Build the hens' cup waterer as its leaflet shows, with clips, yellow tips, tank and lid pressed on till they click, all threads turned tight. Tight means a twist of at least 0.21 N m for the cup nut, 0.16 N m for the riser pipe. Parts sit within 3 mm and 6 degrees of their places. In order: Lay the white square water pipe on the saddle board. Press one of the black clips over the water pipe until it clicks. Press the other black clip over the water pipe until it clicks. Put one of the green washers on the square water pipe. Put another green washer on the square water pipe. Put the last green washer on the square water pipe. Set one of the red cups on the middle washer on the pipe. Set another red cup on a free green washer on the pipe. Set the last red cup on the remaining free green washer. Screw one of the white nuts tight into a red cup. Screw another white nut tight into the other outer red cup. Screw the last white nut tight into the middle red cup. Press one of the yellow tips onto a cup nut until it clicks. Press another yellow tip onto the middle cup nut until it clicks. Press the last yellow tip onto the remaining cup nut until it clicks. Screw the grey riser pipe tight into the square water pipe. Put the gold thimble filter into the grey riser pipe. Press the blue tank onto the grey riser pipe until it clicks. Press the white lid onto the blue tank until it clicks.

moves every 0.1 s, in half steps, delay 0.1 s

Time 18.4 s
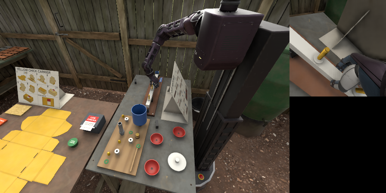C540 R515667483479598505595522479023t511522604i518557605m505558606r491536547l482535543e534566502

R502502501499502494500
R500504500499502494500
R500502500
hold
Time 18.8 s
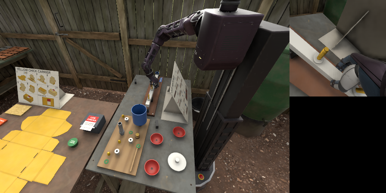C540 R515668483482598504596519478023t511522604i518557605m505558606r491536547l482535543e533567501

hold
hold
hold
R501500498t504529488m500483492
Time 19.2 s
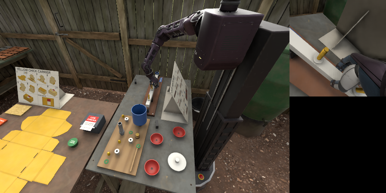C540 R515668483482598504596519478023t511522604i518557605m505558606r491536547l482535543e533567501

R501502498
R501506498
R501506498
R501508498
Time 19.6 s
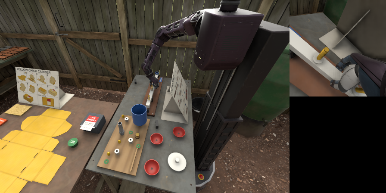C540 R515670483482598504596519478023t512522604i518557605m506557606r491536547l482535543e533567500

R501508498
R501508498
R502508497
R501508498
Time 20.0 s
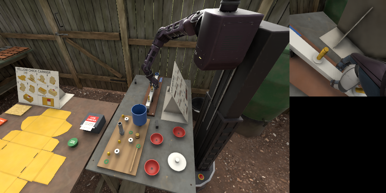C540 R515672483482598504596519478023t512522604i518557605m506557606r491536547l482535543e532569499

R501508498
R501508498
R501508498
R500508497
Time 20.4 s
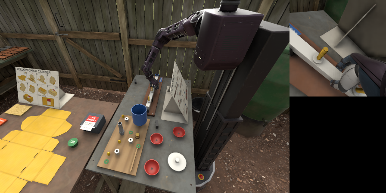C540 R515674483482598504596519478023t512522604i518557605m506557606r491536547l482535543e532571498

R501508496
R501508498
R501506498
R501502498
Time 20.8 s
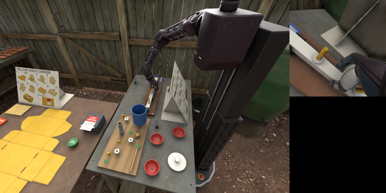C540 R515676483482598504596519478023t512522604i518557605m506557606r491536547l482535543e532572497

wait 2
R501502498t502516496i500492498m499491497
Rt500501500i500500501m500500501
R501500498t500498500i500502500m500502500
Rt500496500i499504500m500504500
Rt500490499i500511499m500510499r500500501l500500501
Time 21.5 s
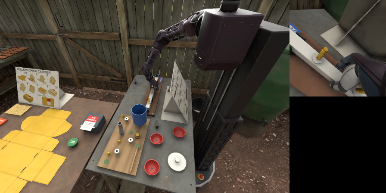C540 R515676483482598504596519478027t512519604i519558606m506559606r491536547l482535543e532573497

Rt501489500i501512500m500511500r500499504l500498504
Rt501493500i501507500m500507500r500499503l500499503
Rt501498500r500499505l501498504
Ri501499500m499500500r500499504l501499503
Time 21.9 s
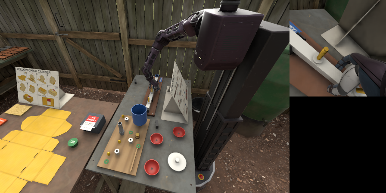C540 R515676483482598504596519478048t513509604i519569605m506569606r491535550l481534546e532573496

R501488498t500492500i501508500m499508500r500499504
R501466498r500500502
R500438503500490500500l500500501
R498414509499474502500r500500501l500500501
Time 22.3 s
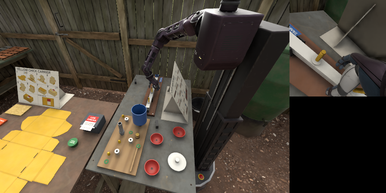C540 R515672483482598504596519479061t513503604i520576606m505576606r491534555l482533549e532571498

R496404522498460503500
R492410537498452503500
R488426549496450505500
R484440556496450505500
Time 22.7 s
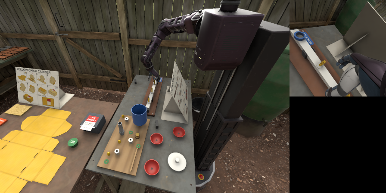C540 R514654489479598497598521506063t513501604i520577605m505577606r491534555l482533550e537558507

R482454562495448506500
R483464565495448506500
R484472563495450506500
R482476562498450506500
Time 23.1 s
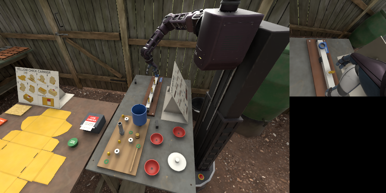C540 R510645502478596485588526540063t513501604i520577605m505577606r491534555l482533550e544551512

R481478561500450507500
R478478561500450507500
R475478559501448506500
R472478559502448504500
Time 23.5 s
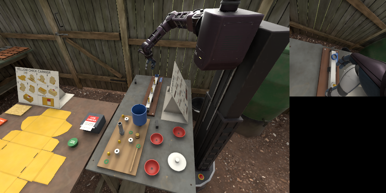C540 R506640514481595476567531567063t513501604i520577605m505577606r491534555l482533550e549548514

R469478557503448502500
R463476558505448504500e494490501
R451474551506448502500
R437474540504450501500
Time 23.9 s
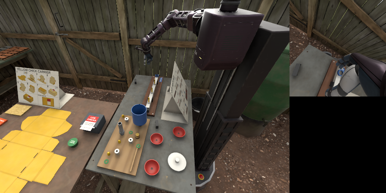C540 R499636527489595472537530588063t513501604i520577605m505577606r491534555l482533550e550547515

R420480522504450501500
R404486497504450501500
R405496480503454500500
R413506476503464500500
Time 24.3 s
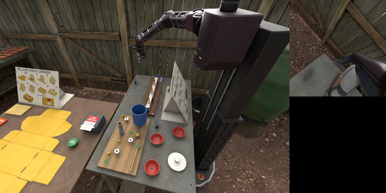C540 R482632530499596472504528596063t513501604i520577605m505577606r491534555l482533550e541547511

R438518482502476501500
R470526490500486500500
R492522494
hold
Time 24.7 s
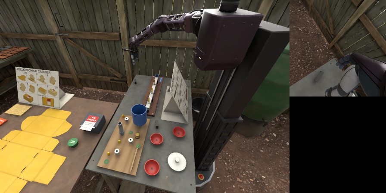C540 R471636527504596472489528595063t513501604i520577605m505577606r491534555l482533550e531552504

hold
hold
hold
R501500498
R501506498e498506499
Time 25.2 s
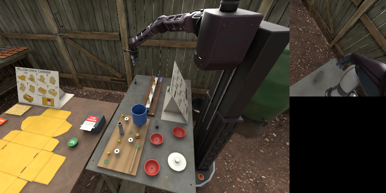C540 R471637527504596472489528595063t513501604i520577605m505577606r491534555l482533550e530553503

R502516497e500516500
R502530497e500532500
R503542500e500544500
R501552498e498554496
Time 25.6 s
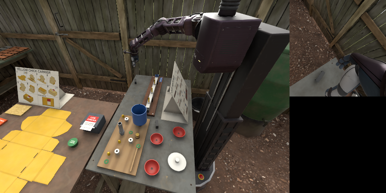C540 R471642527504596472489528595063t513501604i520577605m505577606r491534555l482533550e530556503

R501550498e498552496
R501546498e497546498
R502544497e498546499
R502540497e500544500
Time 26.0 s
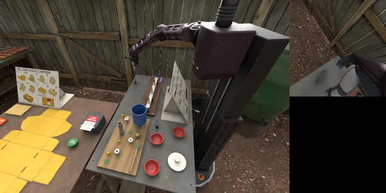C540 R471652527504596472489528595063t513501604i520577605m505577606r491534555l482533550e529566503

R501536498e502540501
R501540498e500542500
R501544498e500546500
R502548497e500550500
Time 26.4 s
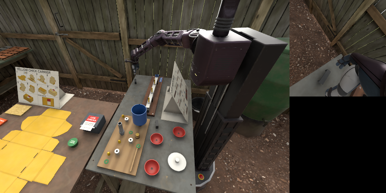C540 R471661527504596472489528595063t513501604i520577605m505577606r491534555l482533550e529575503

R500546497e500550500
R501546498e500550500
R501540498e502546501
R502532497e505538506
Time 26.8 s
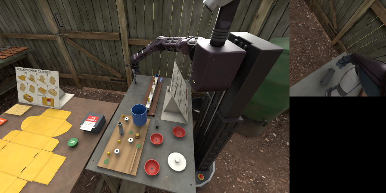C540 R471671527504596472489528595063t513501604i520577605m505577606r491534555l482533550e529585503

R502516497e505520504
Re502510501
R501498498
hold
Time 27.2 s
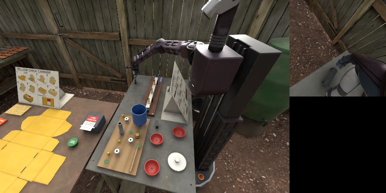C540 R471674527503596472489528595063t513501604i520577605m505577606r491534555l482533550e530590504

hold
hold
R501512498
R501524498502498501500
R501532498
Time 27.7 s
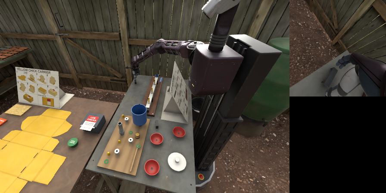C540 R471675527504596472489528595063t513501604i520577605m505577606r491534555l482533550e529591503

R501532498
R501524496
R502514497
hold
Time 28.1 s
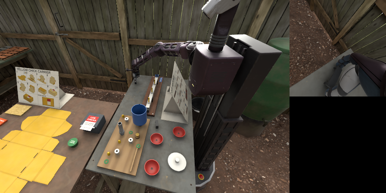C540 R471682527503596473488527595063t513501604i520577605m505577606r491534555l482533550e528595500

R501500498
hold
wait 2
Rt500513500i500489500m500488500
hold
